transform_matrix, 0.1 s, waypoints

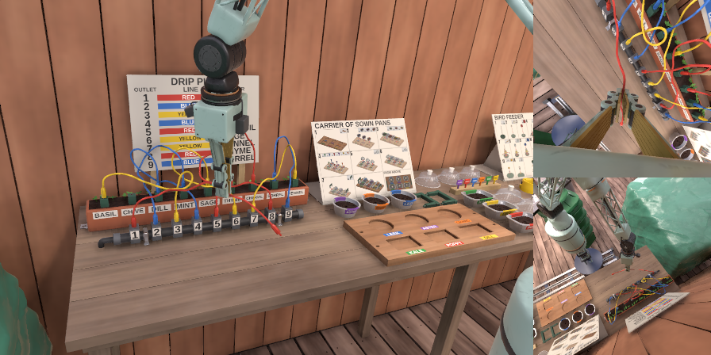R 355 -701 197, -8 -16 -98, -64 -75 18, 4. Base. Camera 593 164 602, -35 -85 -38, -93 36 6
matrix: 0.766 -0.638 -0.078 0.355 -0.641 -0.750 -0.164 -0.701 0.046 0.176 -0.983 0.197; gripper: 0.004
base: 0.000 0.000 0.000

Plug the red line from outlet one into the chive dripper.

matrix: 0.877 -0.465 0.120 0.353 -0.461 -0.885 -0.061 -0.704 0.134 -0.001 -0.991 0.122; gripper: 0.000
